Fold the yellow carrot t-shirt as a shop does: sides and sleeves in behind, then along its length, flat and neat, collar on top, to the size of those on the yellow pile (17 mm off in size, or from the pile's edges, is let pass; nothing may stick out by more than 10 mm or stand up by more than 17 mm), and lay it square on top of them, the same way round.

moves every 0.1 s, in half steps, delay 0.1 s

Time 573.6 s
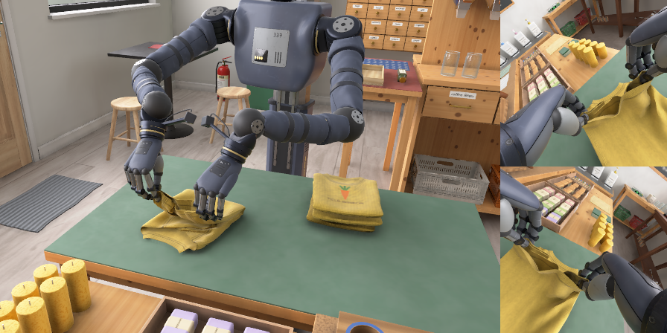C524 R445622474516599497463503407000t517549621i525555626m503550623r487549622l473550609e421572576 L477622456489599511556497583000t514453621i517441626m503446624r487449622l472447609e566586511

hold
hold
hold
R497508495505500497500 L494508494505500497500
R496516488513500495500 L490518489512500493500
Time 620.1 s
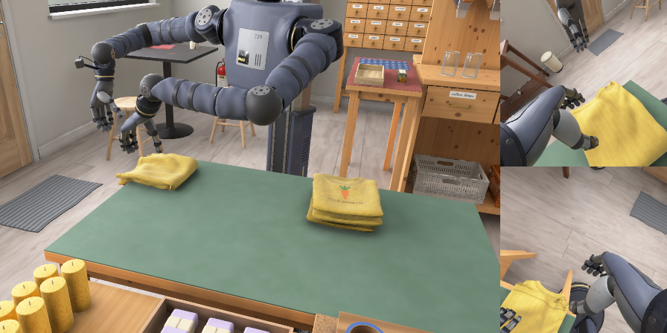C524 R388613580553575459428565526069t515504624i521589625m504589625r488590622l473588610e401557672 L425619540518598506588486455075t515498624i521408626m504408625r488408622l473406607e508569490

R509500455500490500500 L523500466500490500500 B500500476
R510500453500490500500 L522500466500490500500 B500500476
R510500454500490500500 L522500468501490499500 B500500475
R507498454499492501500 L521500468501490499500 B500500475
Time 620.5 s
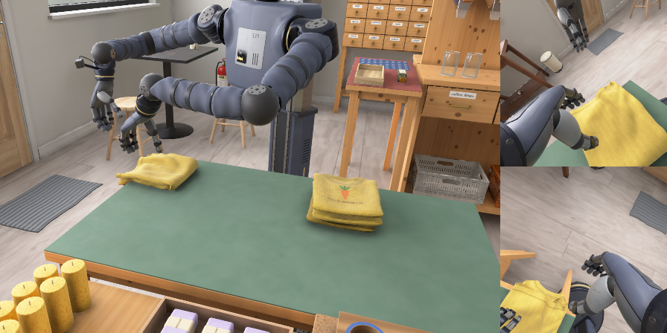C524 R388613581553574459428565526069t515504624i521589625m504589625r488590622l473588610e403564672 L425619540518598506589486456075t515498624i521408626m504408625r488408622l473406607e506568486

R509500454499492501500 L522500469500492500500 B500500475
R509500455500490500500 L523500467500492500500 B500500475
R510500454500490500500 L524500465500490500500 B500500475
R509500453500490500500 L522500466500490500500 B500500475
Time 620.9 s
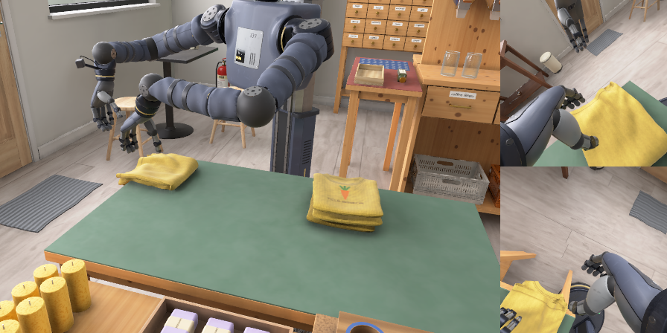C524 R388613581552575459428565526069t515504624i521589625m504589625r488590622l473588610e405569671 L425619541519598506588486455075t515498624i521408626m504408625r488408622l473406607e504568483

R509500452500490500500 L523498467500490500500 B500500475
R510500453500490500500 L522498466500490500500 B500500475
R508498454500490500500 L523500467500490500500 B500500475
R507498454500490500500 L522500467500490500500 B500500476
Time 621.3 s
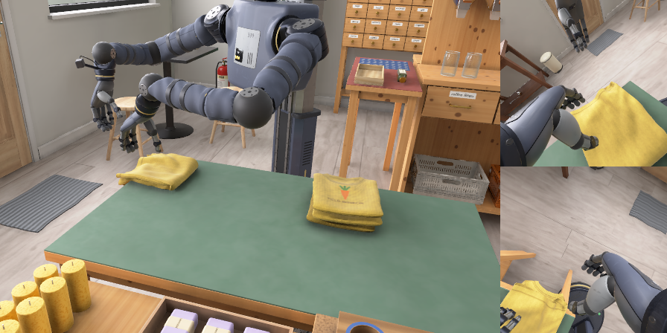C524 R388613581553574459428565526069t515504624i521589625m504589625r488590622l473588610e408573670 L425619541518598506588486455075t515498624i521408626m504408625r488408622l473406607e502567480

R509500453499492502500 L523500467500490500500 B500500476
R510500454499492502500 L523500467500490500500e531490479 B500500477
R508500456500490500500e487500460 L522500467499492497500 B500500477
R509500457500490500500 L521500468499492497500 B500500477
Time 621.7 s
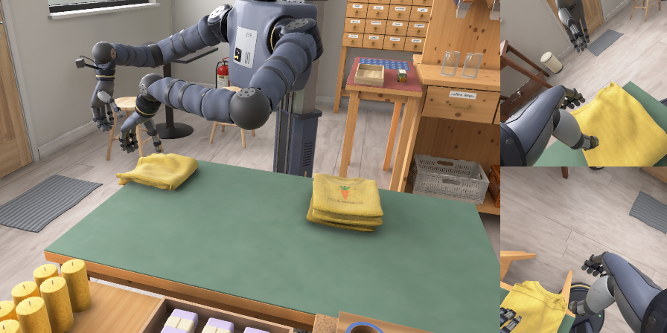C524 R388613581552575458428565526069t515504624i521589625m504589625r488590622l473588610e410575669 L425619541518598506589487455075t515498624i521408626m504408625r488408622l473406607e500567477

R508498456500492500500 L521500470500490500500 B500500477
R509500457500492500500 L522500471500490500500 B500500478
R508498457500492500500 L520500470500492500500 B500500480
R507500459500492500500 L519500469500492500500 B500500480
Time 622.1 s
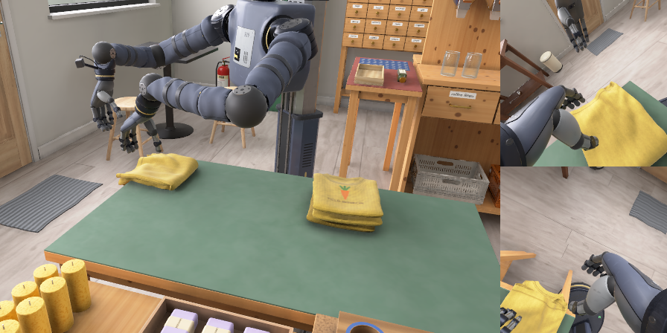C524 R388613581552574459428565526069t515504624i521589625m504589625r488590622l473588610e412576668 L425619541519598506588486455075t515498624i521408626m504408625r488408622l473406607e498565475

R507500461500492500500 L520500472500492500500 B500500480
R506500463499492502500 L519500473500492500500 B500500481
R507500464499492502500 L517500475500492500500 B500500482
R508500464500492500500 L517500475500492500500 B500500483
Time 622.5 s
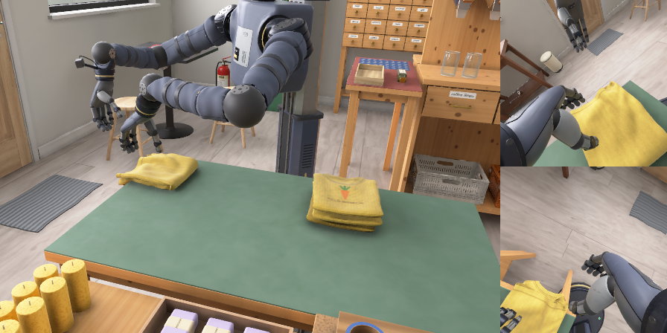C524 R388613580552575459428565526069t515504624i521589625m504589625r488590622l473588610e414576667 L425619540518598506589486456075t515498624i521408626m504408625r488408622l473406607e498564473

R507500466500492500500 L517500474500494500500 B500500484
R506500466500494500500 L516500476500494500500 B500500485
R505500468500494500500 L516500480500494500500 B500500485
R506498472500494500500 L514500479500494500500 B500500486
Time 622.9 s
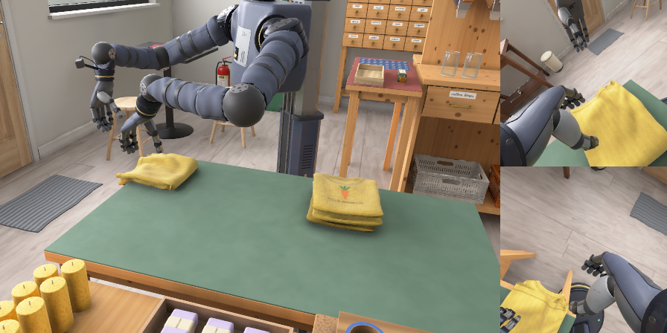C524 R388613580553575459428565525069t515504624i521589625m504589625r488590622l473588610e415576665 L425619540518598506589486456075t515498624i521408626m504408625r488408622l473406607e497563472

R505498474500494500500 L513500481500494500500 B500500487
R504500474 L513500481500494500500 B500500489
R503500476500496500500 L512500483500496500500 B500500490
R505500478500494500500 L512500483501496498500 B500500491
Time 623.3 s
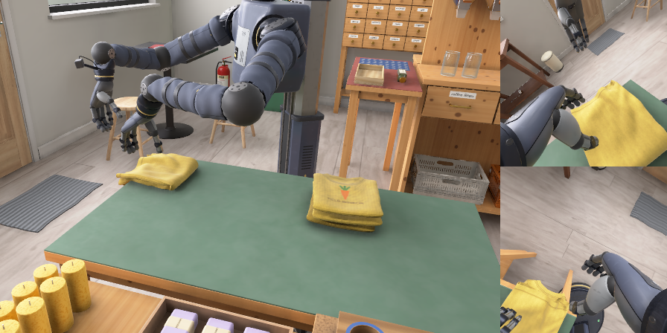C524 R388613579553575459428565525069t515504624i521589625m504589625r488590622l473588610e417576663 L426619539518598506589487456075t515498624i521408626m504408625r488408622l473406607e497562471

R504500480 L510500486501496498500 B500500491
R503500482499498502500 L510500488500496500500 B500500492
R504500485499496502500 L507498490 B500500494
R504500487500496500500 L507498490500496500500 B500500495
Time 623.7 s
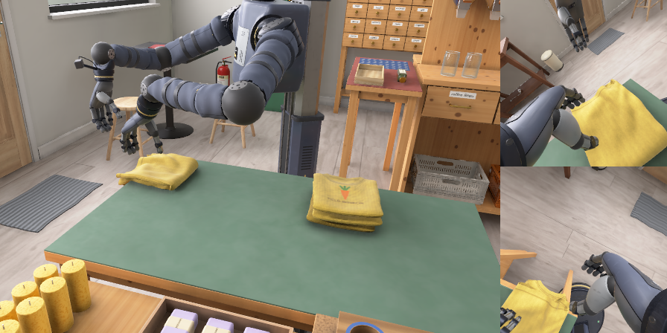C524 R388613578553575460428565525069t515504624i521589625m504589625r488590622l473588610e418576662 L426619539519598507589486457075t515498624i521408626m504408625r488408622l473406607e497561470

R501500488 L507500491 B500500496
R503500490500498500500 L504500493
R502498492 L503500495500498500500 B500500499
R502498492 L503500497
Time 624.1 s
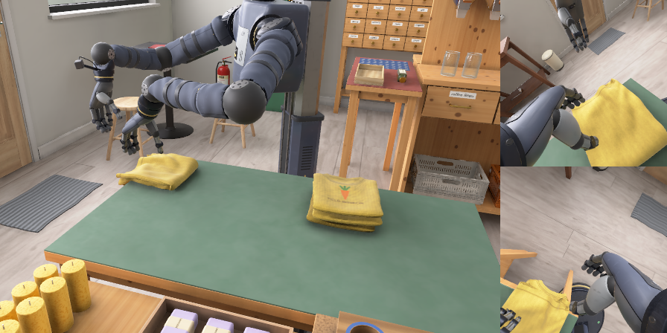C524 R388613577553575460427564524069t515504624i521589625m504589625r488590622l473588610e418576661 L427619538518598507589486457075t515498624i521408626m504408625r488408622l473406607e498561469

L503500497
R501500498500498500500
hold
hold
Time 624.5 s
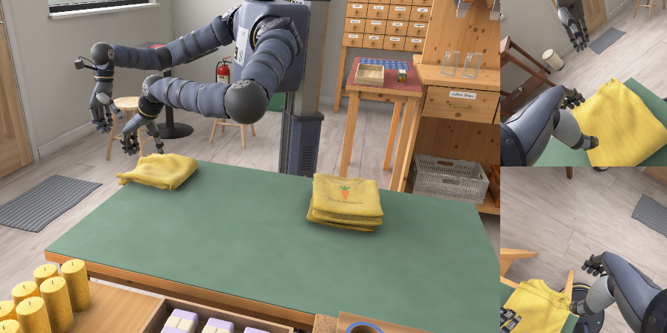C524 R389613576553575461427564524069t515504624i521589625m504589625r488590622l473588610e418576660 L427619537518598507590486458075t515498624i521408626m504408625r488408622l473406607e498561469

R504504499 L490500499499498496500
R511508499499500498500 L482500499497496489500t500499500
R513512497499500496500 L475500500495494486500i500501500m500501500l500502501
R513512497499500496500 L473500499495494486500i500499500m500500499r500501500l500501501
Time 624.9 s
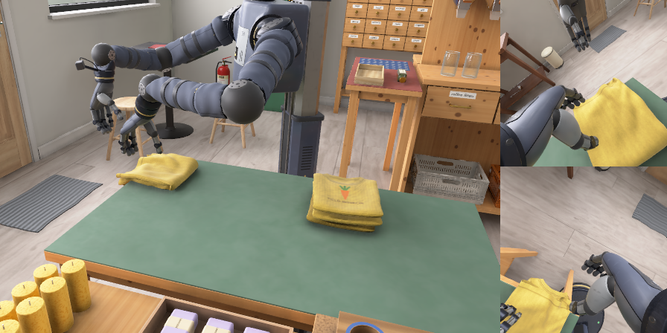C524 R390614576554574461428565523069t515504624i521589625m504589625r488590622l473588610e418577660 L425619537522597506590482460075t515498624i521408626m504408625r488408622l473406607e495561470

R517512498499500496500 L471502499494494484500i500501500m500501500
R519514497499500496500 L469502500493494480500t500499500i500499500r500501500
R519516497499500496500 L465504501494492478500t500495500i500502500m500501500
R522518496497500495500 L462504502494490478500t500499500i500502500m500502500r500501500l500501500
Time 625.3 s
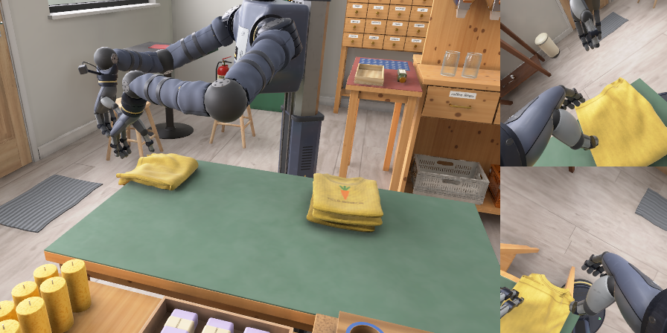C524 R393617575556572460430567523069t515504624i521589625m504589625r488590622l473588610e419579661 L420619537534594504588469465074t515497624i521408626m504409625r488409622l473408608e486562474

R524520496497500495500 L462506502492490475500t500495500
R526520497497498495500 L462506504490492475500t500501500i500501500m500501500l500499500
R526522497500498494500 L463508507492494475500l499497499
R526520495500500494500 L464512509494496476500
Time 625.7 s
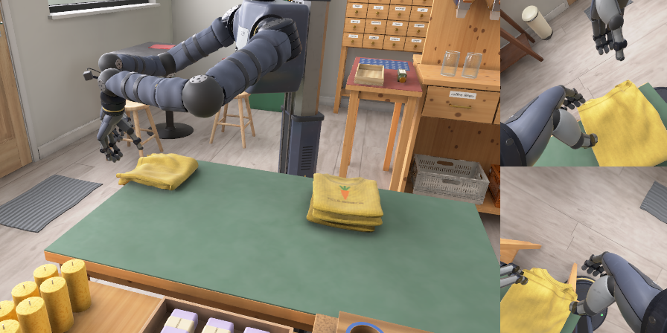C524 R399621574559569459432570521069t515504624i521589625m504589625r488590622l473588610e421582661 L412620537551586502583451473068t515493624i521410626m504411625r488409622l473412609e472562483

R526520495498500493500 L469516508494498478500
R524520496497500495500 L471520509493500480500
R521516497499500496500 L475520508494500482500
R519514497499500496500 L478520506496498482500
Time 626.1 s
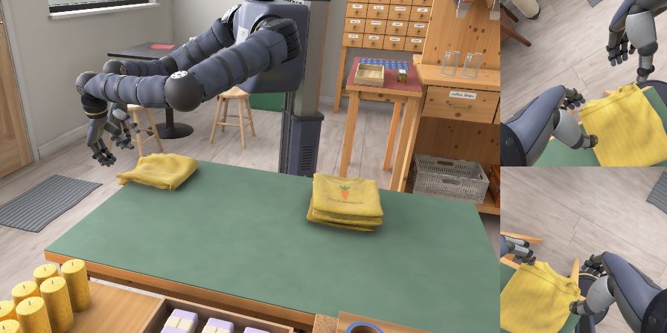C524 R404625573562566458435574520069t515504624i521589625m504589625r488590622l473588610e424586662 L405623539566575500573436477070t515495624i521410626m504411625r488410622l473411609e461562494

R518512496499500496500 L480520505496498484500
R516512496499500496500 L482520506495500486500
R513512497 L484518504497500489500
R511510499499500498500 L489514503496500491500
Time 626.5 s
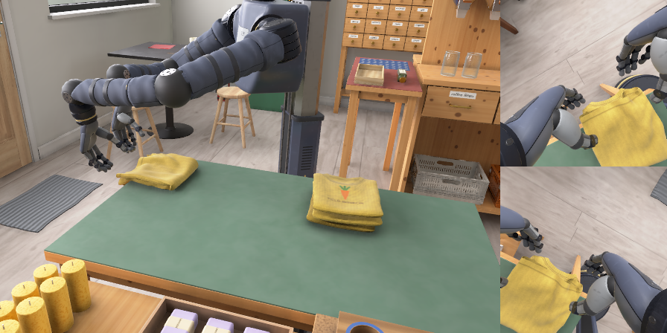C524 R408628573564564458437575520069t515504624i521589625m504589625r488590622l473588610e425588662 L402627540574567499566428479070t515495624i521410626m504411625r488410622l473411609e453564505

R506504500 L495508503497500495500
hold
L500500500500500500500
hold
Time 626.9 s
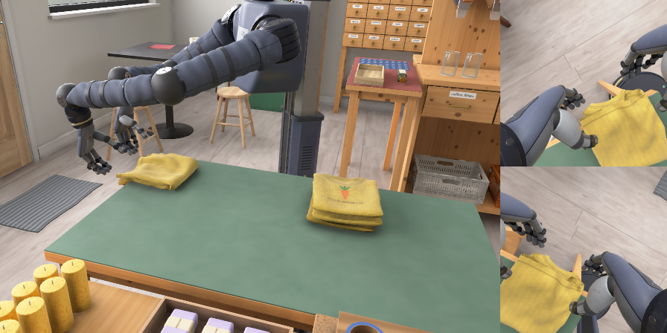C524 R409629572565563458439577519069t515504624i521589625m504589625r488590622l473588610e426589662 L400629540578563497561423481070t515495624i521410626m504411625r488410622l473411609e450564511

R500500500
R502502501t500497500i500503500m500503500r500503500l499506498 L500500500t500503500i500498500m500498500r500498500l499496499
R504508499 L504506499
R507514498499500498500t500497500i500504500m500504500r500503500l500506498 L507512498t500504500i500497500m500496500r500497500l500495498
R509516496499500496500t500497500i500503500m500503500r500503500l500505498 L509514496t500503500i500497500
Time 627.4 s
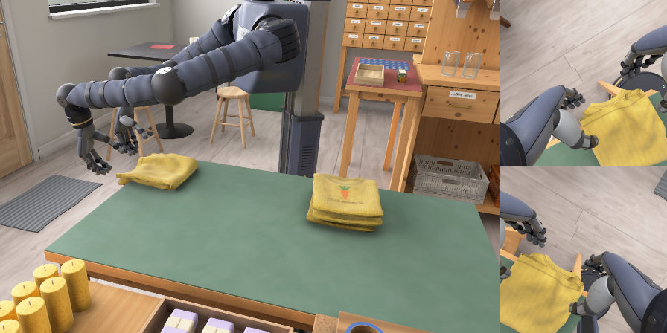C524 R410630572565563458439577519074t515502624i521591625m504591625r488592622l472591609e426589662 L400630540578563497561423481073t515497624i521409626m504409625r488408622l472408608e450564511

R511516499499500496500t500496500i500504500m500504500r500503500l500504498 L511516497t500504500i500496500m500496500r500497500l500497499
R511518499t500496500i500504500m500504500r500504500l500503498 L511516499m500497500r500497500l500497499
R511518499499500498500t500497500m500504500r500504500l500503499 L511516499t500504500i500496500m500496500r500496500l500497499
R511518497499500496500t500496500i500504500m500504500r500504500l499505498 L511516497t500503500m500497500r500496500l500498499
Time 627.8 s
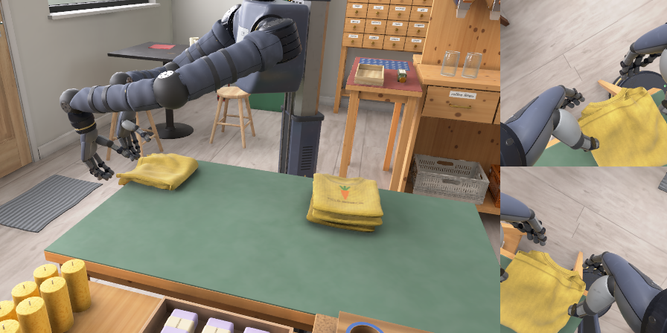C524 R412634572567561457441578519083t515498624i521596625m504596625r488596622l473594607e428591662 L402633540578563497561423481082t515502624i521405626m504405625r488405622l472403606e452566509

R511520497499500496500t500496500i499504500m500504500r500504500l499506497 L511518497t500504500i500497500m500496500r500496500l500497499
R512522495499500498500t500496500i499504500m500504500r500504500l499505498 L511520497i500498500m500497500
R511524497499500498500t500497500i500503500m500504500r500504500l500504498 L511522497499500498500t500504500i500497500m500496500r500496500l500497498e502504501
R511524497499500496500t500497499i500503500r500503500l500504498 L511522497i500497500
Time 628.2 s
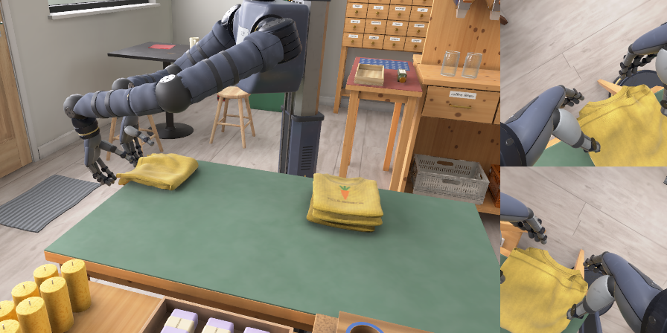C524 R414638571569559457443580518093t515493624i521601625m503601625r487601622l472599605e429593661 L404637539578563497561423481091t515506624i521400626m504401625r488400622l472401605e453569508

R511524497499500496500t501497499i500503499m501504500r500504500l500504498 L509522496499500498500t500503499i500497499m500496500r500496499l499496498
R514520495499500496500t501497499 L511520497499500496500
R514514495499500496500i500503499 L513512497
R516508496m500501500 L516506496l500498499
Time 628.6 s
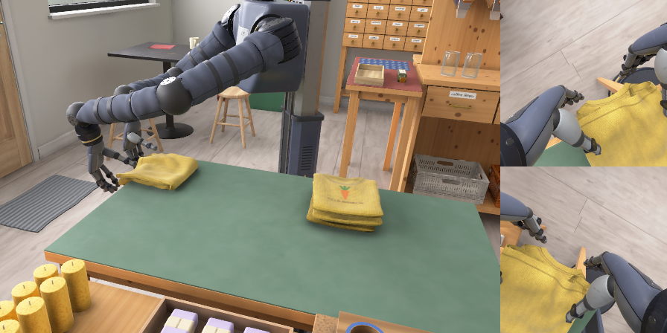C524 R417643570571556456445582517096t515489623i521603625m504605625r487606622l472604603e431595661 L407642538579561497559422482096t515510624i521400626m504396625r487396621l472399604e454570509

R518502494499500498500 L516502494499500498500
R518500494 L518500494
R518500494 L516500494
R516500496 L514500495
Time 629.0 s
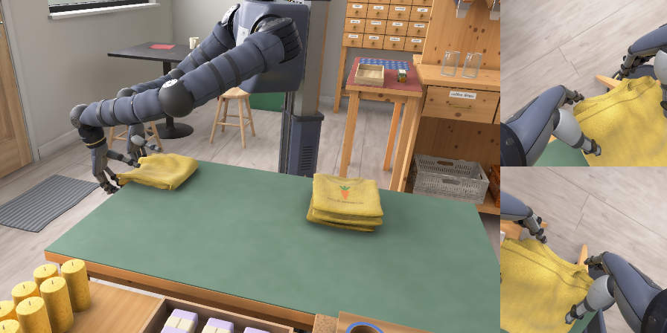C524 R421644569572554456447583516096t516487623i521606624m504606625r487607622l472604602e433597661 L410643537580559496558421482096t515510623i521400626m504396625r487395621l472397603e456571506

R511500497499500498500 L509500496501500498500
hold
hold
R500500500 L499500502
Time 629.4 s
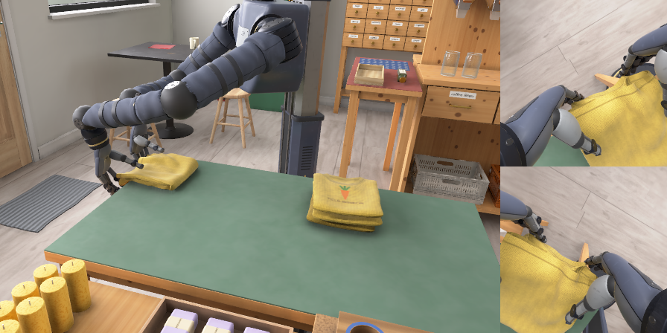C524 R423644568572553456448584516096t515487623i521606624m504606625r487607622l472604602e433597661 L412643536581559497557420482096t515510623i521400626m504396625r487395621l472397603e457571504

hold
Rt500504501r500497500l500498501 Lt500498501i500498499m500502500r500503500l500502501
R498496501t500503501i500498501m500497500l500499501 L498496501
R493492502t499505501i500496501m500496500r500497500l500497501 L495492503t500496501i500499499m500504500r500504500l500502501
